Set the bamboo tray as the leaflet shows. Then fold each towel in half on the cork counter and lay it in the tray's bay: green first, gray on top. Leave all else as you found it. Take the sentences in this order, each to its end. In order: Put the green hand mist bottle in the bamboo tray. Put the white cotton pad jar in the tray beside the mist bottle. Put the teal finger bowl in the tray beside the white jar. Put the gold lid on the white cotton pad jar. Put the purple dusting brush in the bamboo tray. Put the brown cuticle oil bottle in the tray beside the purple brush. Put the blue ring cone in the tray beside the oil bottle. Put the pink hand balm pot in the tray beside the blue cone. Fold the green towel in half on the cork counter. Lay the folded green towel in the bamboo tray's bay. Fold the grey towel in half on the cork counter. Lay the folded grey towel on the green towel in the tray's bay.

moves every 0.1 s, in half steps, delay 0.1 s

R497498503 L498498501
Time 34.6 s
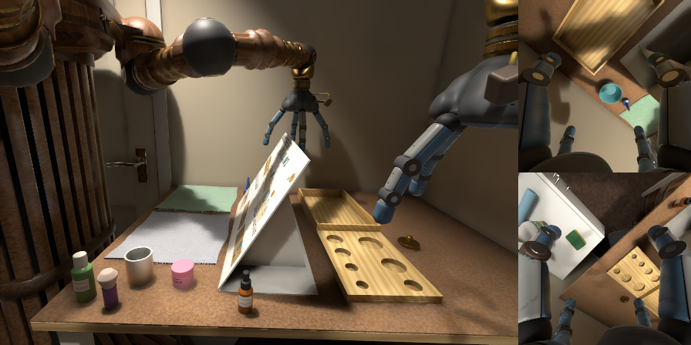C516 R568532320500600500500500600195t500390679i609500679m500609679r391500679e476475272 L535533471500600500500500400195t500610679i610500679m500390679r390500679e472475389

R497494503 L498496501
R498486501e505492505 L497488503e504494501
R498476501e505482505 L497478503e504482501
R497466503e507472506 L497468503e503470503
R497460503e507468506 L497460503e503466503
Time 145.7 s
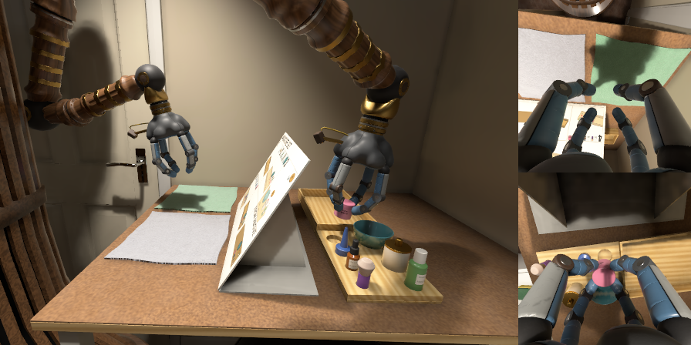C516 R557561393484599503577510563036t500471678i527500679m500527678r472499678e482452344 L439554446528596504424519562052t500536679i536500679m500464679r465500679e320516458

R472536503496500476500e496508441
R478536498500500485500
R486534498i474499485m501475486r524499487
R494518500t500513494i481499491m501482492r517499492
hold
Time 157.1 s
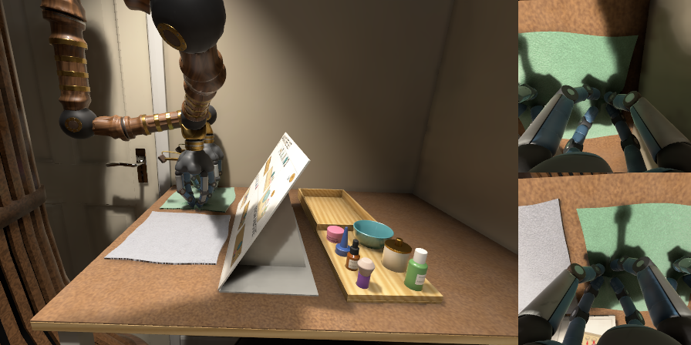C516 R450583447500600500573500568022t500487680i528501680m501528679r483501680e472469356 L451583487500600500432500573024t500512680i524499679m500468679r482499680e350522460

Rt500515491i479499490m499480491r523499488 Lt500485490i479501489m500521490r523501488
Rt500524483i466499480m499466480r537499476 Lt500477483i466501479m500534480r535501476
Rt500528479i463499475m499463475r542498468 Lt500475481i465501475m500535477r539502471
Rt500525482i474499481m498469478 Lt500479484i469503478m498524484r534503473
Rt500524482m498470479r539497470
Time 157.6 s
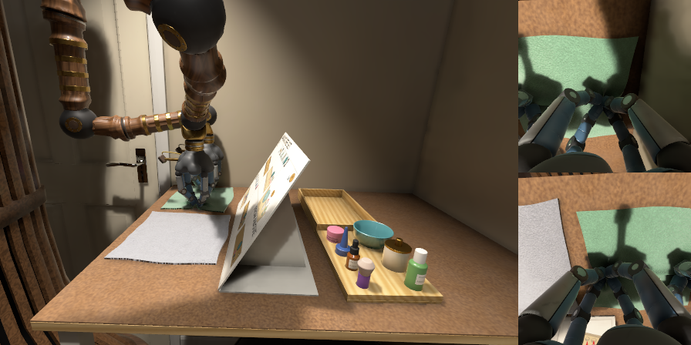C516 R450584448500600500573500568005t500494677i512500673m502518675r487503678e472469356 L451584487500600500432500574000t500503675i515496675m502485672r490497676e350522460

hold
hold
R501488498499500498500 L500488500501500498500
R502476499500500494500 L502476499500500494500
R502466499500500492500 L502466499500500492500
R501462496500500494500 L502462499500500494500
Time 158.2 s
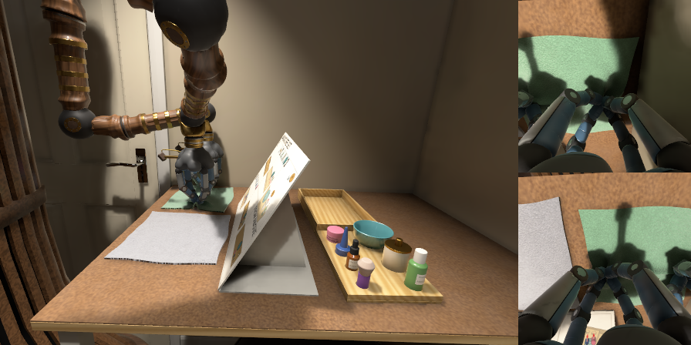C516 R450580448503600500573498568005t500494677i512500672m502518675r488503678e473468356 L451580487503600500432502574000t500503675i515496675m502485672r489496676e349522459

R501466496500500494500 L503466497500500494500
R501476496e509482505 L503476497
R499488498499500498500 L501488498501500498500
hold
L498498499
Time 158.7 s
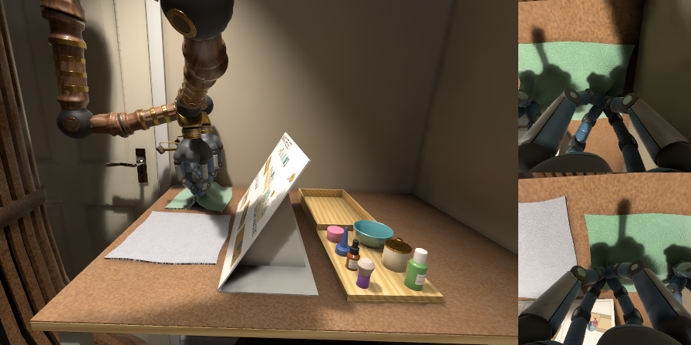C516 R451574448507600500573495568005t500494677i512500672m502518675r488503678e475464356 L452574487507600500433505574000t500503675i515496675m502485672r489496676e348522459

R499498498
R501494498501500498500 L499494498501500498500
R509478496503498490500 L505478495501498490500
R518460495503496480500 L514460494503496480500
R529448492504496470500 L522448494506494471500
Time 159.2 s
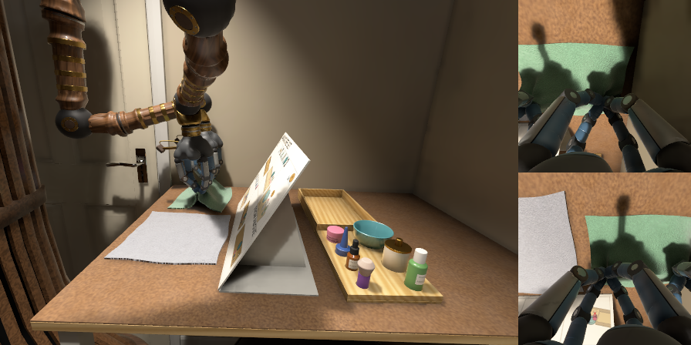C516 R453571448512599501572490569005t500494677i512500672m502518675r488503678e476463356 L454571486512599500432508573000t500503675i515496675m502486672r489496676e347522459

R538442492505496466500e520460502 L533442493506494464500
R548446491508496465500e519460499 L544446490508496465500
R555456488510496463500e515468492 L555454490510496463500
R566470487512496464500e512476487 L563468489512496464500
R566486487512498466500e506490485 L564486487514498464500
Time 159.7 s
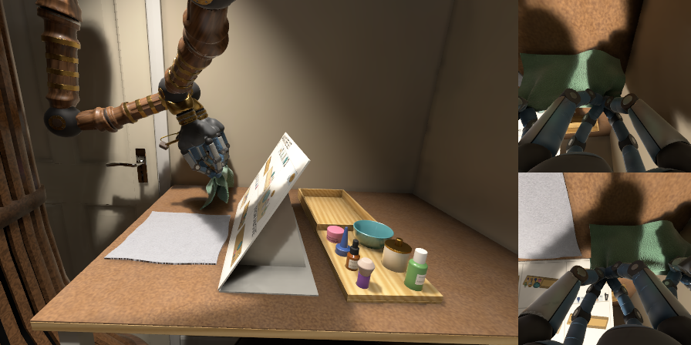C516 R470556446546588511560460569004t500494677i511501672m502518675r487504679e481452354 L469556485545589510434525571000t500503675i514496675m502486671r489496676e339521459

R539516488510500472500i477499483e495514496 L538516490512500470500
R502544492508500479500e483536510 L502544492508500477500m498515490
R466554497504498487500e476548520 L466554495504500485500m498515489r534505474
R440552500e472550525 L440552498
R430548499501500498500e470550527 L430548499
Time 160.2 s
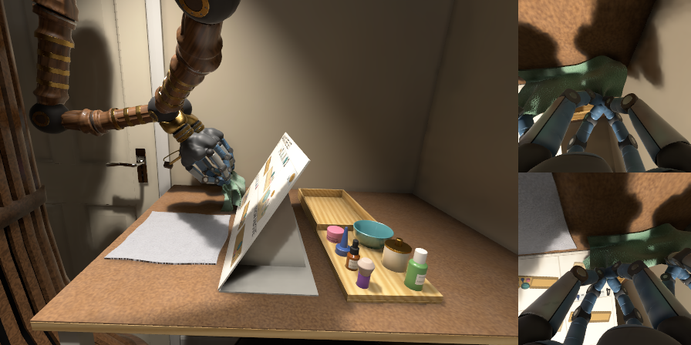C516 R471565445559579516552447567004t500495677i511501672m502518675r487504679e478458355 L471565484559579516439530573000t500503675i514496674m502491669r489495676e328518458

R430542499e470546525 L430544499
R432538498e470542525 L432540498
R434536498e471540523 L434536498
R437532497e469538521 L436532499
R440526498e472534519 L440528500
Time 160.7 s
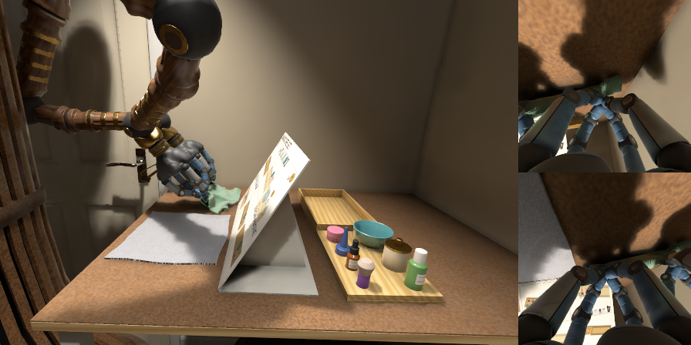C516 R453576445559579516552447566004t500495677i511501672m502518675r487504679e470470362 L452576484559579516439531573000t500503675i514496675m502491669r489495676e309511457

R451520499e477526516 L451520499
R461516498e482520514 L463514498
R480508498 L480508498
L492504498
hold
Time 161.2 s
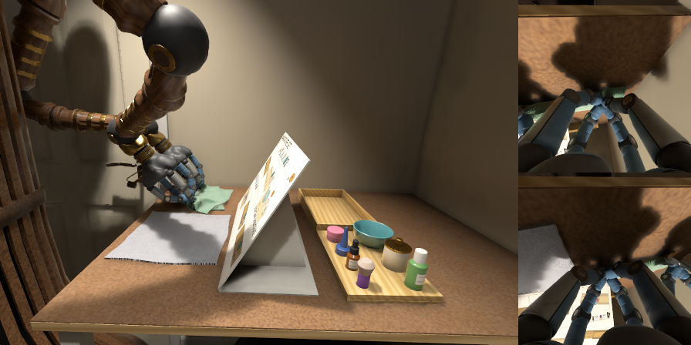C516 R443580445559579516552447566004t500495677i511501672m502518675r487504679e464477366 L442581484559579516439531573000t500503675i514496675m502491669r489495676e299506457

hold
R497498497
hold
hold
R497500497
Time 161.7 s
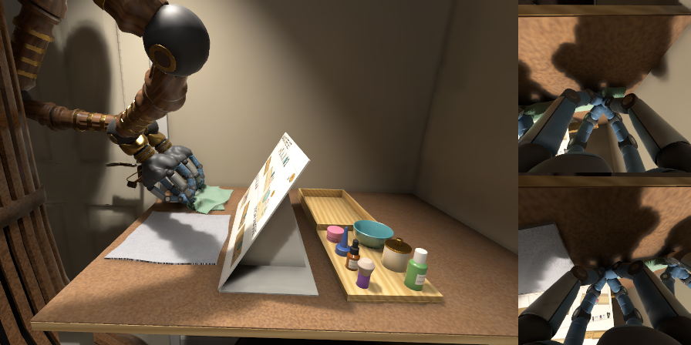C516 R443580445559579516552447566004t500495677i511501672m502518675r487504679e464477366 L443581484559579516439531573000t500503675i514496675m502491669r489495676e299506457

L499498498
hold
R499498498
hold
Rt500519486i480499486m498473482r535496474 Lt500483487i474504482m498513491r530504477
R499498498500498500500t500502494i494499496m498487492r515496487 L499498498500498500500t500500496i490504493m498500500r512504490
Rt500487500i512499505m498505501r492496498 Lt500516502i508504502m498485508r489504500
Rt500482502i518500507m498512504r483497500 Lt500520503i515503504m498480510r481504502
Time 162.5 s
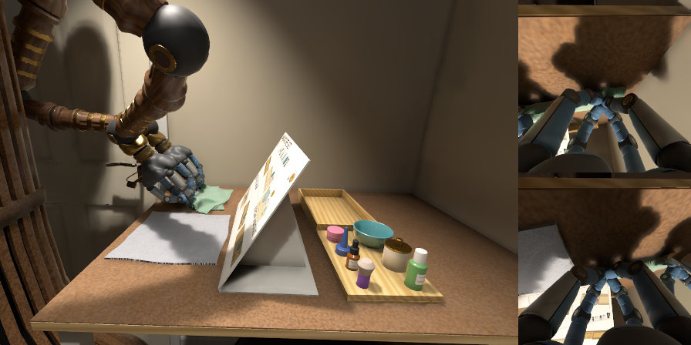C516 R442580445559579517552447567005t500494676i512500672m502518675r487503679e464477366 L443581484559579516439531573000t500504675i515497675m502491669r489495676e299506456

Rt500480503i520501507m498515505r482498501 Lt500520503i517502505
Rt500485503i512501504m499511504 Lt500516503i514501504r488501503
Rt500493501i504500501m500503501r495500501 Lt500508501m500496501
Lt500503501i504500501
Ri499500500
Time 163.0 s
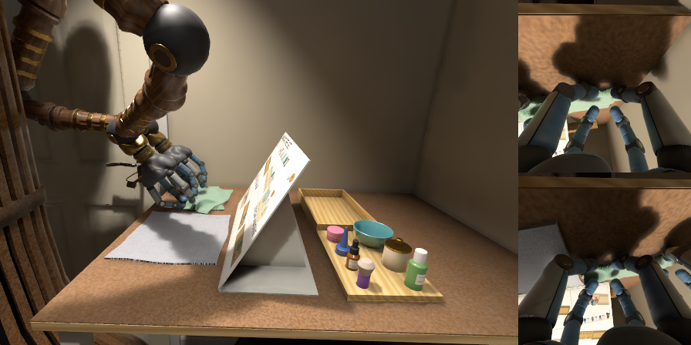C516 R442580445559579517552447567041t500470679i531500679m500531679r469500678e464477366 L443580484559579517438531572039t500530679i529500678m500471679r471500678e300506456

Rr501500500 Li503500502
hold
hold
R501498498 Li504500502
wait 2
R499500498
R499496498 L499496498
R495482496497500510500 L496484499497500510500i505499502
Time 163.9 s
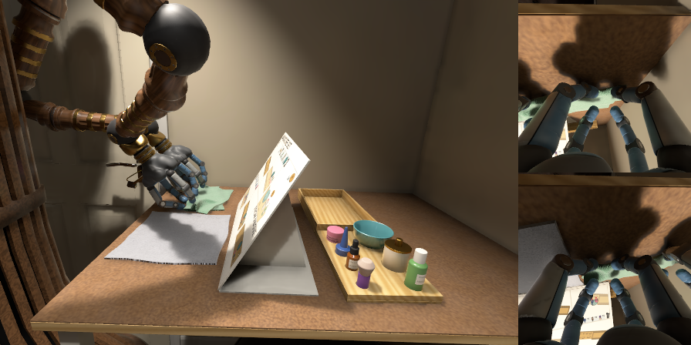C516 R443580445559579517552447567040t500470679i530500679m500530679r470500679e464477366 L443580484559579517438531572040t500530679i529500679m500470679r471500679e299506456

R494468498493502519500t500498500i502500500m500502500r498500500 L494470500493500519500t500502500i507499502m500498500r498500500
R494464498491502526500e526470480 L496462501491502526500i503500500
R492466498490502530500e527468478 L494462500490502530500i499500499
R494468498489502532500e523472475 L494466498489502532500
R492470500490502535500e520478474 L494470500490502535500
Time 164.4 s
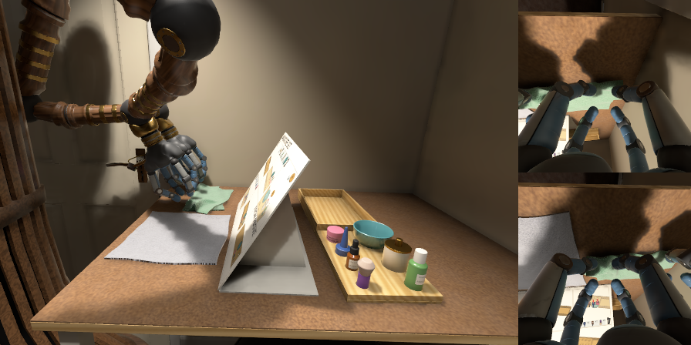C516 R441572444538592508563467570044t500468679i532500679m500532679r468500679e471470360 L440572484539592508433522571043t500532679i533500680m500468679r469500679e310512459

R492474500490502535500e517482476 L492474500492500535500
R492478500491500533500e512486478 L492476498490500535500
R492482500494500528500e509488484 L494480498492500529500
R494486500496500522500 L496484499494500523500
R496492499497500512500 L496490499
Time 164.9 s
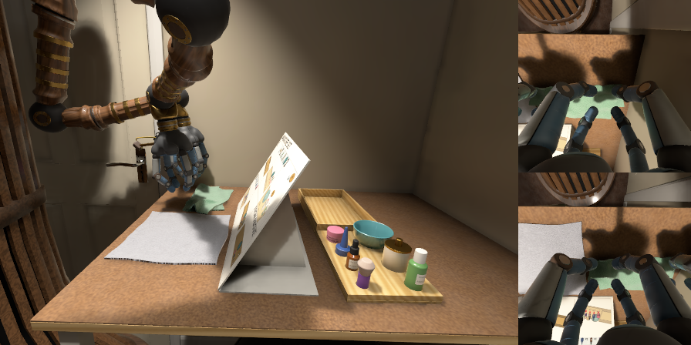C516 R438567444514599501569489571044t500468679i532500679m500532679r468500679e474466356 L438567484515599501429510570044t500532679i532500679m500468679r469500679e326518461

hold
L497498497501500502500
hold
hold
hold
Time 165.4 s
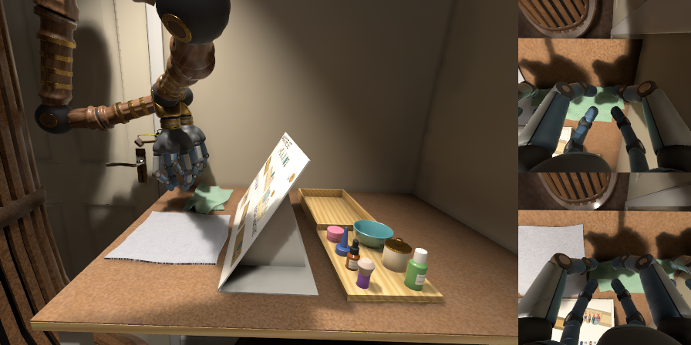C516 R438567444511599500570492571044t500468679i532500679m500532679r468500679e474466355 L437567484510599500429507570044t500532679i532500679m500468679r469500679e330519461

hold
L501498498
hold
hold
L499500498
hold
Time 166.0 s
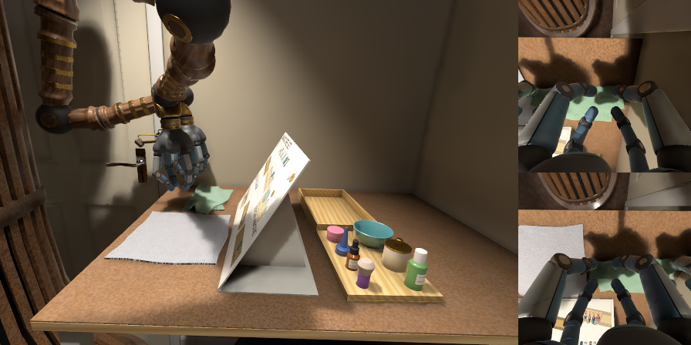C516 R438567444511599500570492571044t500468679i532500679m500532679r468500679e474466355 L438567484510599500429507570044t500532679i532500679m500468679r469500679e331519461

hold
R510502494501504502500 L517500499499502502500
R524506490503508505500 L538506496
R539512488505514505500 L562512494501504504500
R550516485505518505500 L581514493502506509500
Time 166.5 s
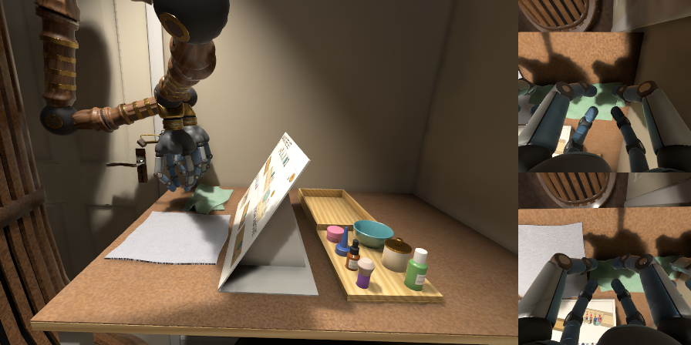C516 R440567444509600501572493569044t500468679i532500679m500532679r468500679e474466352 L442568484509600500429507570044t500532679i532500679m500468679r469500679e336520461

R554518484506520508500e502504457 L589516494502506509500
R552520485506518508500 L589518494500506506500
R546522486507516506500 L578520495500506506500
R534526489505514505500 L564526495501504504500
R521536493503508503500 L536536498501502502500
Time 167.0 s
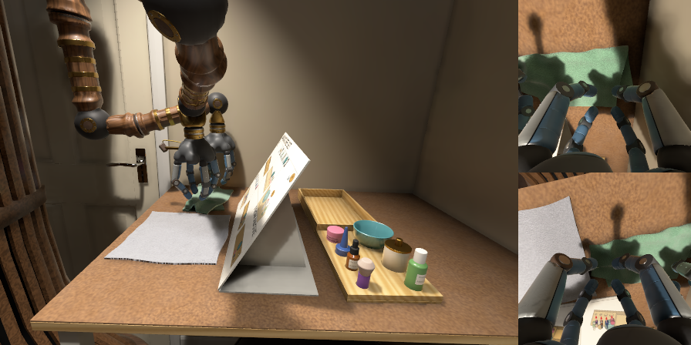C516 R455573441503600505583495556044t500468679i532500679m500532679r468500679e474469341 L465574483501600499433501574044t500532679i532500679m500468679r469500679e364522460

R509544496502504501500 L511542499
R499538498e490514506 L498536499
R496524499 L496524499
R498510499 L499512498
hold
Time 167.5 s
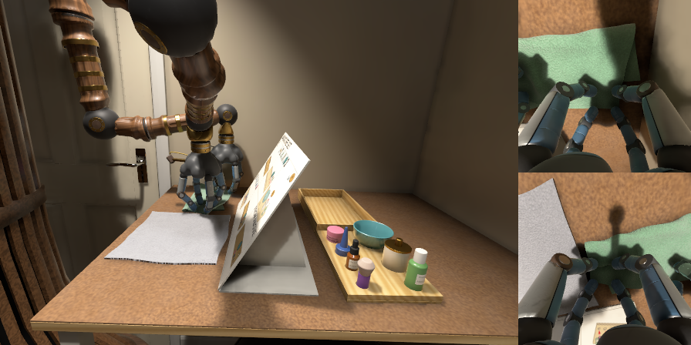C516 R458583440501600506585496552043t500469678i532500679m500532679r468500679e471473341 L470583483500600500434500575044t500532679i532499679m500468679r469500679e369522460

hold
hold
Rt500503501i495500500m500494500r504500500 Lt500495500i495500500m500504500r504500500
hold
Rt500504501i495500500r505500500 Lt500495500i498500500m500504500r504500500
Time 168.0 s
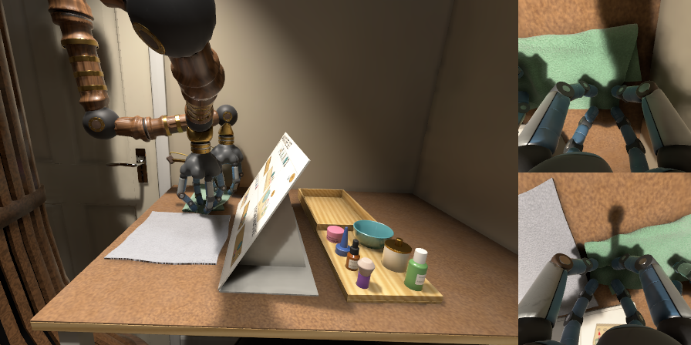C516 R457583440501600506585496552041t500470679i530500679m500531680r469500679e471473341 L470583483500600500434500575040t500530679i531500679m500470679r470500679e369522460

Rt500499500i494500500m500493499r505500500 Lt500495500i501500500m500505500r505500500
Ri494500500m500493499r505500500 Lt500495500m500505500r505500500
Ri494500499m500493499r505500500 Lt500495500m500505500r505500500
Ri493500499m500493499r505500500 L498502501t500495500m500506500r505500500
Ri494500499m500493499r505500500 Lt500495500m499506500r505500500
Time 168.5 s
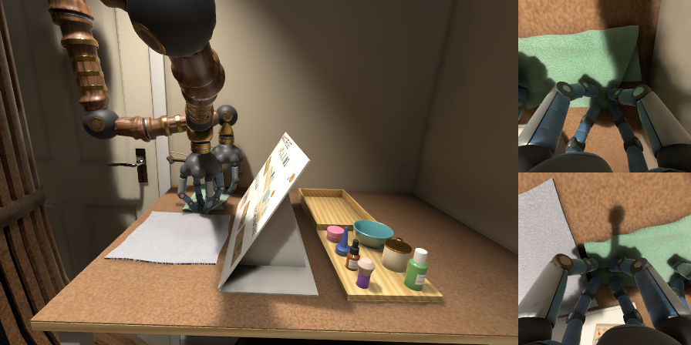C516 R458583440501600506585496552035t500470679i523500679m500524680r476500679e471473341 L471583483500600500434500575028t500522679i531501679m501475679r476500679e369522460

Ri494500500m500493499r505500500 Lt500494500m499507499r505500500
Ri494500500m500492499r506500500 Lt500494500m499507499r506500500
Ri494500499m500498498r506500499 Lt500494500m499508499r506500500
Ri493500499m500498498r506500499 Lt500494499m499507499r506500499
Ri492500499r506500499 Lt500493499m499507499r507500499
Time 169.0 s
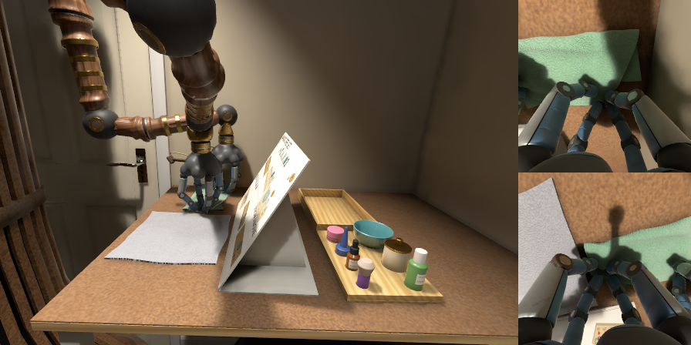C516 R458583440501600506585496552032t500469679i518500680m500521680r483500679e471473341 L471583483500600500434500575013t500515680i531501679m501482680r483500680e369522460

Rr505500500 Lt500493499m499508499r507501499
Ri498500498r505500500 Lt500493499m499508499r503501499
Rr506500500 Lt500498498m498509498
Rr507500499 Lt500496498i499500500m498508499r505502498
Rr508500501 Lt500485492i485500493m498519488r521502489
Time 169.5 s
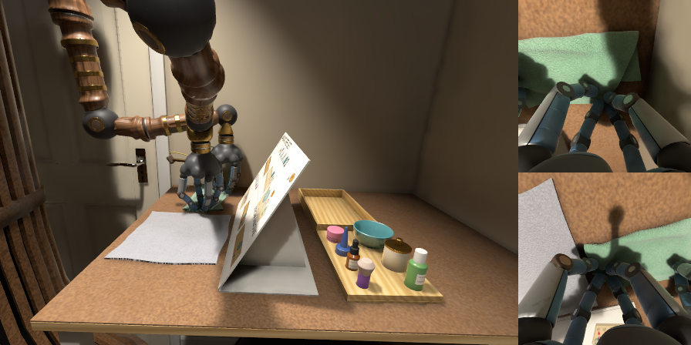C516 R458583440501600506585496552032t500470679i516500680m501522680r489500680e471473341 L471583483500600500434500575005t500512681i531500679m502487681r483498681e369522460

Rr508500500 Lt500474484i471499484m498532476r535502477
Rt500501500i497500499m499497499r508500499 Lt500467477i463499476m498540465r544502466
Rt500511495i482500490m499482491r518500486 Li474500483
Rt500521489i469500479m499469480r531500473 Li484499489m498540467r539505468
Rt500527485i461500470m499462472r539500463 Lr536506471
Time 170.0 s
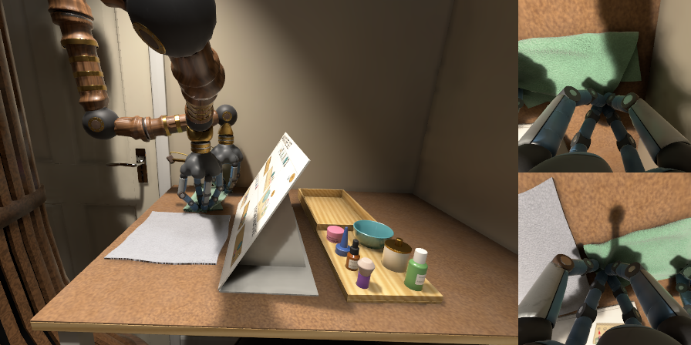C516 R458583440501600506585496552023t500475677i514499678m501518678r495499681e471473340 L470583483500600500434500575001t500510680i511501669m503489680r491494677e369522460

Rt500519488r539502466 Li484499489
Rt500515490i464502472r540502467
Rr540502468
Rt500514491
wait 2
R490490497m500467475 L494490500
R487476496r540503467 L488476499
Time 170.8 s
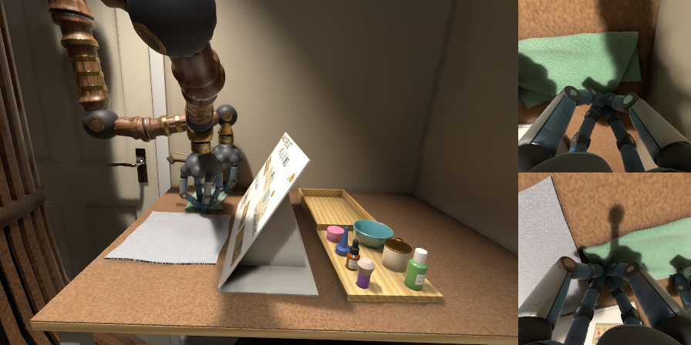C516 R458583440501600506585496552011t500483672i512498677m500514676r496497679e471473340 L470583483500600500434500575001t500510680i511502669m504489680r492494677e369522460

R486466498 L485466500
R484462498 L484462500
R486466498m501470477 L486466498
R490474499t500513492e510486503 L490474497
R494486498r539504468 L494486498
